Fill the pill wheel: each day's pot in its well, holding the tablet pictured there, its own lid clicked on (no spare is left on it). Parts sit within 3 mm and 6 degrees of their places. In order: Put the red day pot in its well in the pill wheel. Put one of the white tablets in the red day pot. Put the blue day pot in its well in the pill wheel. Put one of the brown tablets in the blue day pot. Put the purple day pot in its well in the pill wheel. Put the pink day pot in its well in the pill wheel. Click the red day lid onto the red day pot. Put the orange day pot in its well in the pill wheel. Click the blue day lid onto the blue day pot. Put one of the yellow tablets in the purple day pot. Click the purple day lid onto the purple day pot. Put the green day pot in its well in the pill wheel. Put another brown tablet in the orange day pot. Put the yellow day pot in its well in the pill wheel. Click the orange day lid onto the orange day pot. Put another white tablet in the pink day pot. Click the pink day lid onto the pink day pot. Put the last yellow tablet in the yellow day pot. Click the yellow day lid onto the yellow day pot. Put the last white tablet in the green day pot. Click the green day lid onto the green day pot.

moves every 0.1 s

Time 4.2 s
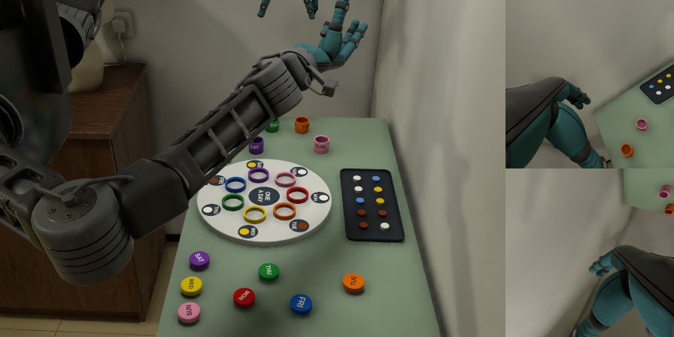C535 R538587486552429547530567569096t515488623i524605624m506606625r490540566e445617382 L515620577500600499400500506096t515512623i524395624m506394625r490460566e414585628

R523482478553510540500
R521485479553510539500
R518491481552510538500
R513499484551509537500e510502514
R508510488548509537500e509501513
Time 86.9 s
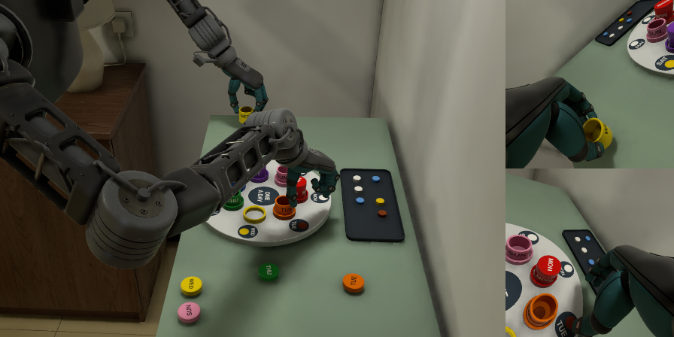C535 R523682485500600500585501553060t515509625i524584626m506584626r490540566e456623394 L491688584500600500403500523032t515480624i524433625m506434626r490460559e412587639

R497502509500507500500 Lm500504498r500499499
R493503517500512500500e504508515
R492504523500512500500e505509518
R493506521500509499500e504509518 L500500500r500499499
R495513513500505500500
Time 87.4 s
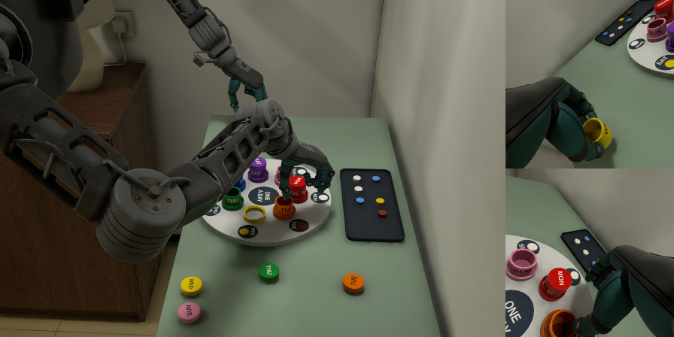C535 R521684492500600500592500540060t515509625i524584626m506584626r490540566e458627401 L491688584500600500403500523032t515480624i524433625m506434626r490459558e412587639

R498519505
R499521500
R500517500
R500510500
R500505500
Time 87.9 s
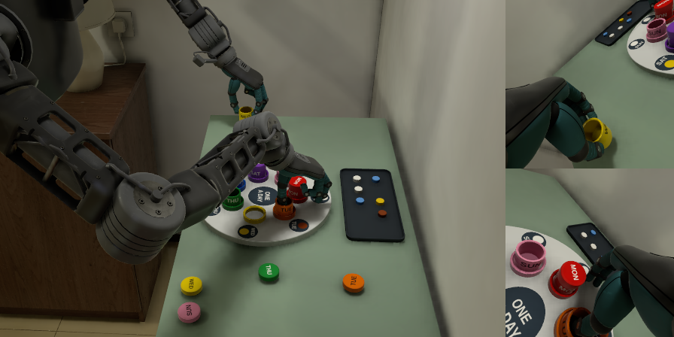C535 R520692494500600500593500537060t515509625i524584626m506584626r490540566e457630404 L491688584500600500403500523032t515480624i524433625m506434626r490458557e412587639

R500504499
R500504499
R502503500
R503503501t500502500
Rt500503500
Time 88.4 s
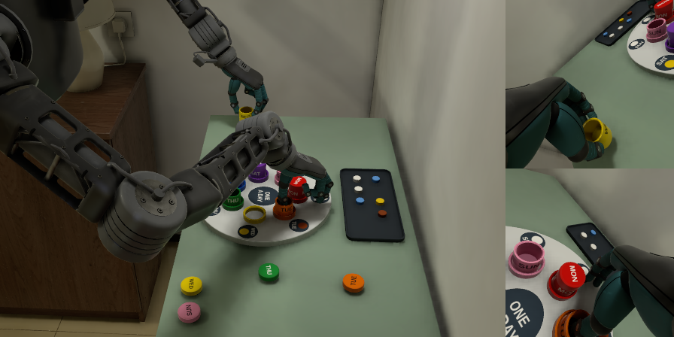C535 R521692494499600500593501537064t515506624i524584626m506584626r490540566e457630404 L491688584500600500403500523032t515480624i524433625m506434626r490458557e412587639

R500502500t500505500
R500497499t500507500
R500490499t500506500
R500480500t500502500
R501474498t500499500
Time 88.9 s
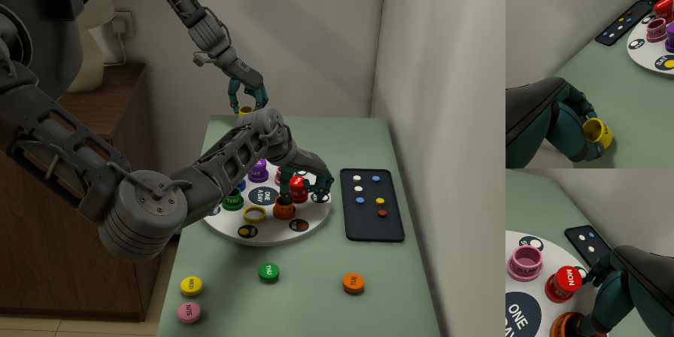C535 R521690494499600500593501537058t515512624i524584626m506584626r490540566e458629404 L491688584500600500403500523032t515480624i524433625m506434626r490458557e412587639

R504479487t500498500e502488487 L500500500
R505489477e497489481
R505497475e495493482
R504498482e495496487
R502499491e497498493
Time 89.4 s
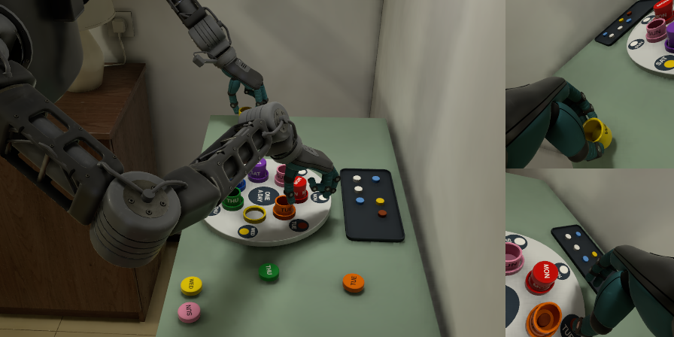C535 R523682486500600500593500537060t515510624i524585626m506584626r490540566e457625396 L491688584500600500403500523032t515480624i524433625m506434626r490458557e412587639

Re499499498
hold
hold
R503502493500501500500 L500490499500502500500
R507504484500502500500 L501480494500504500500
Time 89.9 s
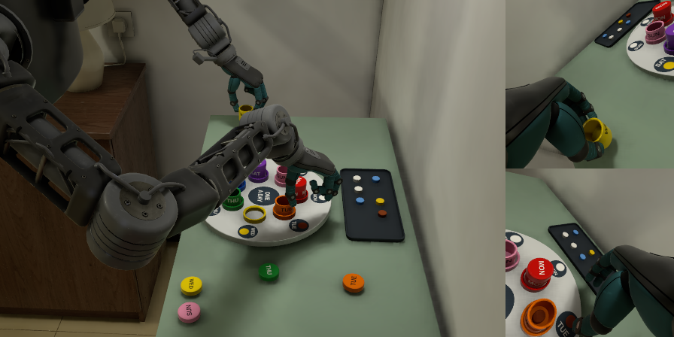C535 R524683483500600500593500537060t515510624i524585626m506584626r490540566e456625395 L491685583500600500403500525032t515480624i524433625m506434626r490458557e412586639

R512506472500503500500 L502475478500505500500
R516508463 L502478460500505500500
R518509456500502500500 L503485447500505500500
R519509454500502500500e491492482 L503492443500505500500
R519509454500502500500e492491483 L503497442500505500500
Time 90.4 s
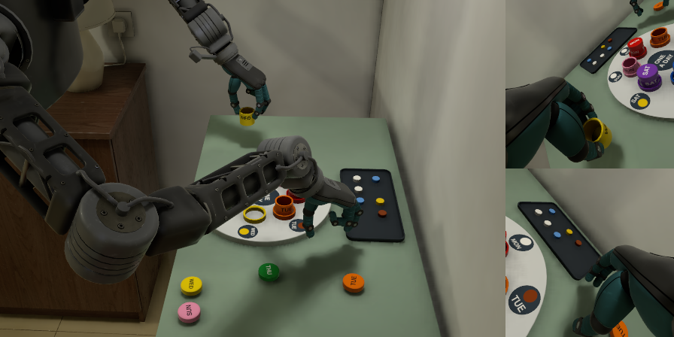C535 R532687465500600500594500533060t515510624i524585626m506584626r490540566e451623387 L492677563500600500406500533032t515480624i524433625m506434626r490458557e416595638

R519509455500502499500e492492486 L504499442500505499500e530549485
R518509456500503500500 L504500442500505499500
R517509460500503500500 L504499443500505500500
R514507468 L503500443500505500500
R509505478500501500500 L503500442500505500500
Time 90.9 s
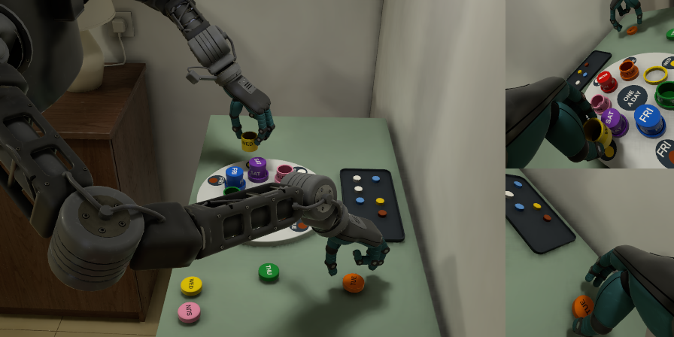C535 R541691442500600500596500529060t515510624i524585626m506584626r490540566e448620382 L494677530500600500409500542032t515480624i524433625m506434626r490458557e433620626

R504502489 L503500442500505500500
L504500443499505499500e532531457
R500500500 L503501443499505499500e531526455
L503503443500505500500e528523453
L503509445500505500500e522521452
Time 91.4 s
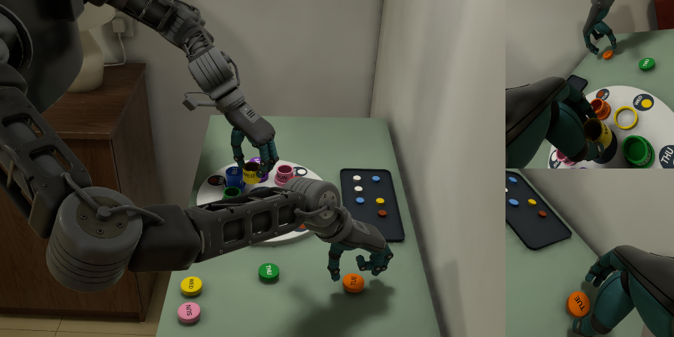C535 R542691440500600500596500529060t515510624i524585626m506584626r490540566e448620381 L496678499500600500414500550032t515480624i524433625m506434626r490458557e449637603

L503515451500505500500e516517457
L501522469500504500500e506513473
L500522486e499508489
L500515498499501500500
R500500501 L500506500
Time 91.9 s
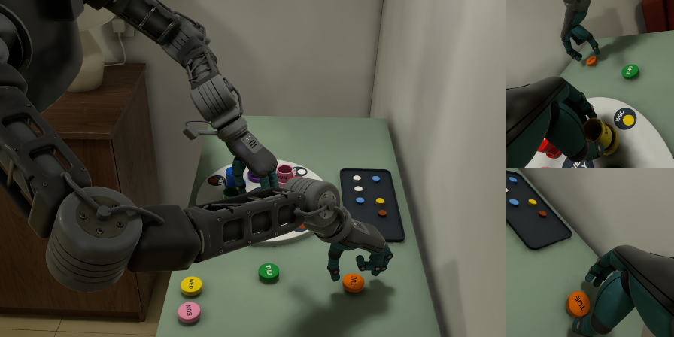C535 R542691441500600500596500529060t515510624i524585626m506584626r490540566e448620381 L496687488500600500416500555032t515480624i524433625m506434626r490458557e452643590

hold
hold
L501500500t499489498i499505499
L502502500t500484497i499507498m500506498
L502503499i499508498m500507498r499499499
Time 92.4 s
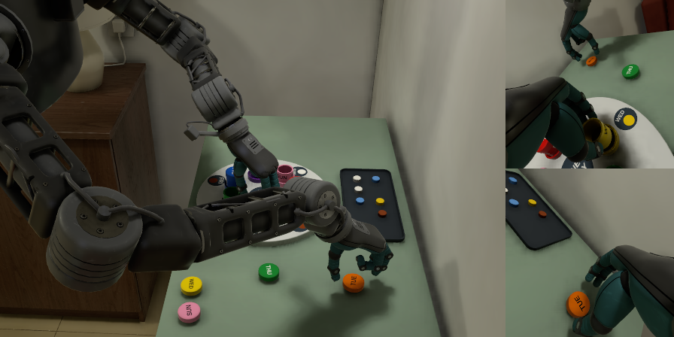C535 R542691441500600500596500529060t515510624i524585626m506584626r490540566e448620381 L497688488500600500416500555031t514479624i523433625m506434626r490458557e452643590

L500504500t501484497
L499507500
L500509500
L500508500
L500505500
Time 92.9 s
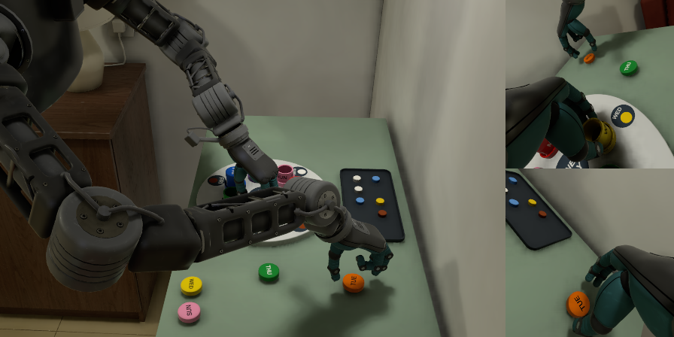C535 R542691441500600500596500529060t515510624i524585626m506584626r490540566e448620381 L497691488500600500416500555031t514479624i524433625m506434626r489457556e451644590

L500503500
hold
hold
hold
R500507500t500505500i500495500m500495500 Lt501488498i499506499m500506498
R500514500 Lt500496499i500502499m500502499
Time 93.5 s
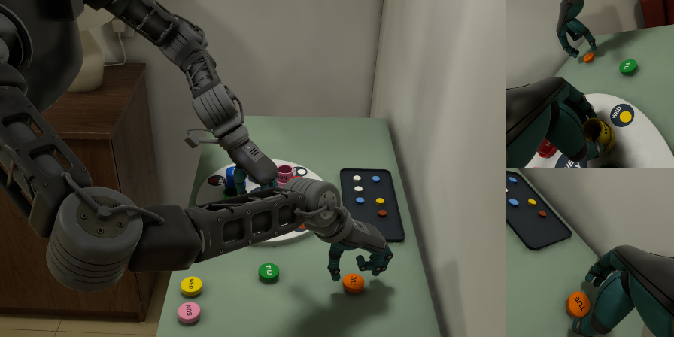C535 R542692441500600500596500529059t515510624i524584626m506584626r490540566e448620381 L497692488500600500416500555031t514479624i524433625m506434626r489457556e451644590

R499517500t500505500i500495500m500495500 Lt500501500i500499500m500499500
R500514499t500504500i500495500m500494500 L500499501t500503500i500497500m500497500
R500508500t500504500i500495500m500494500 L501490500t500505500i500495500m500495500
Rt500504500i500495500m500494500 L503479501t501508500i500490500m500488500r500502504
Rt500504500i500494500m500494500 L514470506t501504500i500492500m500491500r501502506
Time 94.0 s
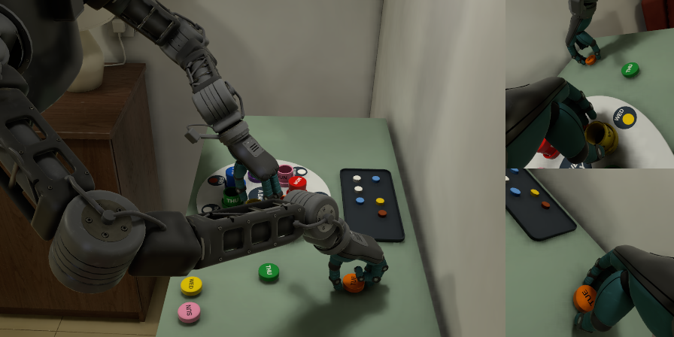C535 R542698441500600500596500529043t515517624i524576626m506575626r490540566e448623383 L497689488500600500416500555039t514483624i524429625m507430626r489457556e452643590

Rt500504500i500494500m500494500 L528468513t501500500i500495500r501503507
Rt500504500i500494500m500494500 L541478519t500497500r500501506
Rt500501500i500494500m500494500 L549491522501500500500m500500499r500500504
Rt500502500i500498500m500498499 L552499523e512484505
R500498499t500507499i500498499m500497498r500500498 L553500523
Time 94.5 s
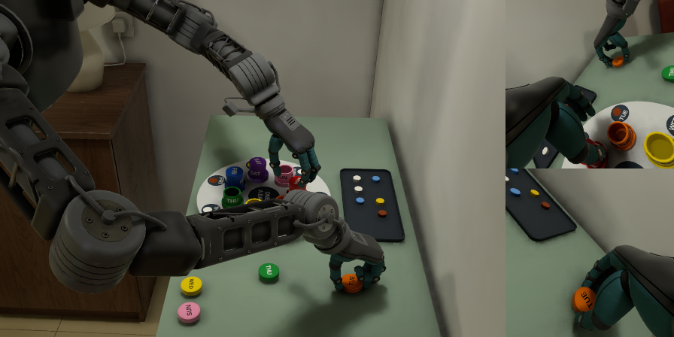C535 R542698441500600500596500529035t515518625i524569626m506568626r490540566e448623383 L518678497500600500416499555047t515484624i524422625m507422625r490460566e458635593

R500490500r500500497 L554500524
R499480502t501509499i499497499m500497499 L553500524
R494470511500499500500r500500497e501487493 L552502523
R487465523500498500500 L551505523
R479472536500498500500i500496499m500496499r500500497 L544518520
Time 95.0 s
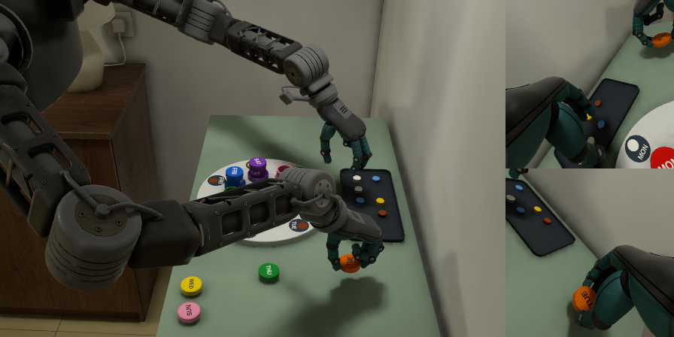C535 R539686445500600500595500530034t515520625i523570625m506569626r490540562e448618380 L546679510500600500416500555047t515484624i524422625m507422625r490460566e464629590

R473484544500498500500 L533530516
R470493548500498500500 L517533508
R470497549500498500500t500507499r500501499 L506528502
R471500548500498501500e509509516 L501517500
R471501548500497501500e511509519
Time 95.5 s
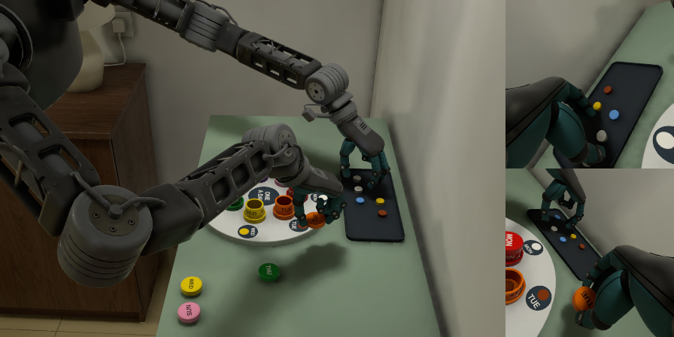C535 R524682469500600500594500534034t515520625i524569625m506568626r490541559e451622386 L555692514500600500416500555047t515484624i524422625m507422625r490460566e465632584

R472501548e510511521
R472502546500498500500e509513523
R478504535500498500500
R486506523
R493504511500499500500
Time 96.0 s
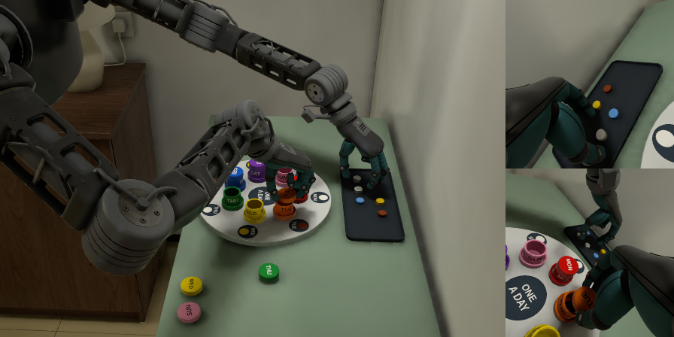C535 R512684489500600499593500537034t515520625i524569625m506568626r490541559e455628396 L555692514500600500416500554047t515484624i524422625m507422625r490460566e465632584

hold
hold
hold
hold
R501503500t501511498i499495499m500495498
R501505499t502521495i499490498m499490497
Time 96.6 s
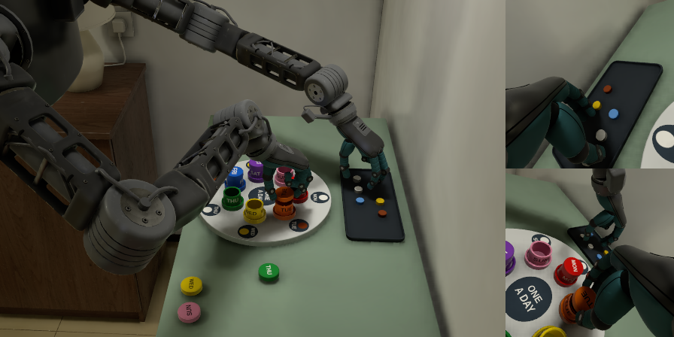C535 R512684490500600500593500537034t515520625i524569625m507568625r490541559e455628396 L555692514500600500416500554047t515484624i524422625m507422625r490460566e465632584

R500507500t503532490i498485496m499485494r500501499
R500508500t504534488i498483495m499483493r500501498
R499510500
R499512499i497482495r499501498
R498514499m500483494
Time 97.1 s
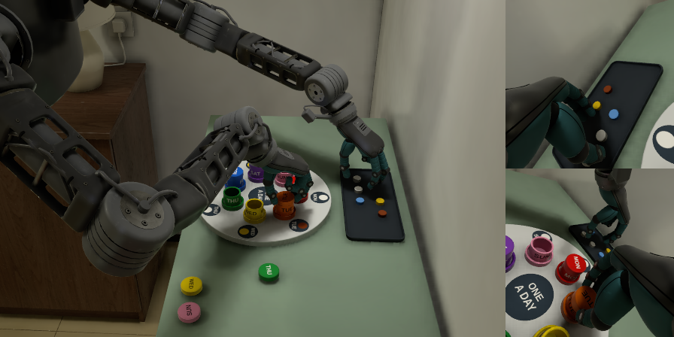C535 R512687490500600500593500537031t515522624i524568625m506567625r490542557e454630397 L555692514500600500416500554047t515484624i524422625m507422625r490460566e465632584

R497516499i497483495m500484494
R497516498
R497515498
R497509498
R497503498
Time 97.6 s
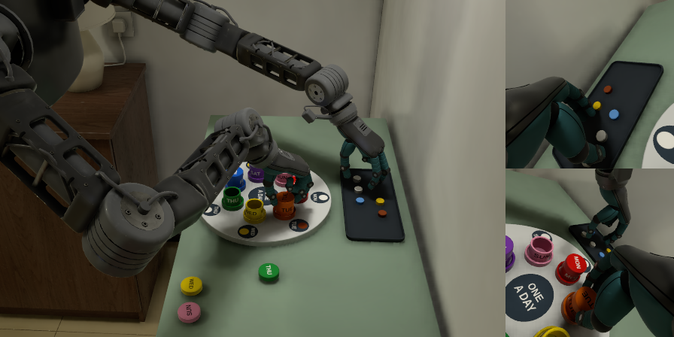C535 R512688490501600500593499537031t515520624i523567625m506566624r489543556e454630397 L555692514500600500416500554047t515484624i524422625m507422625r490460566e465632584

R498502499
R498503499
hold
hold
R498502499t502526493i499488496m499488495 L499504500t500495500i500505500m500505500
Rt501509499i500496499m500496499 L499508500
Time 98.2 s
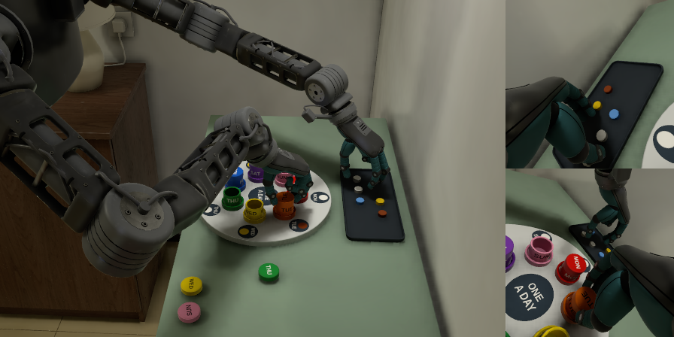C535 R512687490500600500593500537032t515520624i523567625m506566625r489543556e454630397 L555693514500600500416500554046t515483624i524423625m507423625r490460566e465632584

R499501499t500499500i500501500m500501500 L498512500t500495500i500505500
R499499499t500497500i499503500m500503500 L499512500t500496500i500505500m500504500
R497491497t500495500i499505500m500505500e502493495 L499511499t500496500i500505500m500504500
R495484492t500486500i500516500m500517500r500498504 L500508499t500496500i500505500m500504500
R487482478500498500500t500490500r501497506 L500505499t500495500i500505500m500504500
